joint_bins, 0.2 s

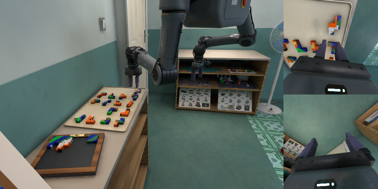R joints -18 43 0 107 -82 -50 96, 267 -379 29, 0 0 -100, 0 100 0, 94. L joints 0 4 -22 102 18 -101 122, 410 145 74, 0 0 -100, -88 -47 0, 31. Torso joints 502. Base. Camera -403 839 481, 67 -62 -40, -69 -72 -2

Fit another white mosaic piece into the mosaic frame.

128 128 128 128 128 128 128 255 145 120 107 106 141 134 158 85 128 128 128 128
